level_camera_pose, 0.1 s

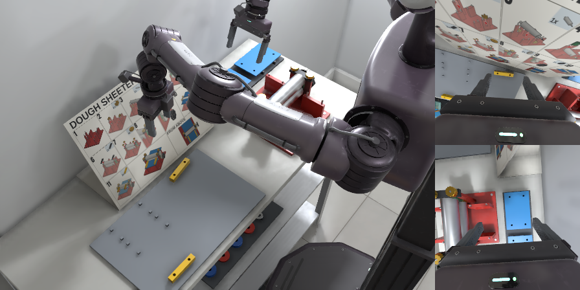R 85 1033 1233, -23 93 -29, -77 1 64, 110. L -163 1020 913, 0 100 0, 46 0 89, 70. Base. Camera 1206, 0 77 63, 100 0 0
R521758558477593471423501564110 L459755478500600500546500589070 B500500500

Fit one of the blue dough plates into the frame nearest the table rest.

R512767557485597483423500564110
